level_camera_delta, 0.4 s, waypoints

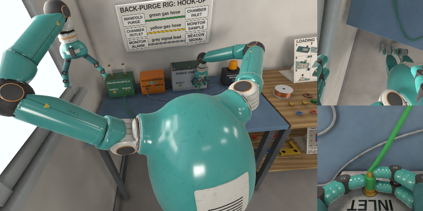R 233 681 1054, 0 98 17, -100 1 -7, 9, tips 0 -14 129, 12 11 130, -12 13 131. L -324 297 590, 0 100 0, 96 0 29, 126, tips 0 75 145, 12 -74 147, -12 -74 147. Base. Camera 723, -6 62 78, 99 10 0

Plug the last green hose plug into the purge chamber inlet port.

R500494492500500500524t500489501i500512501m500511500 L500500500 B500500500
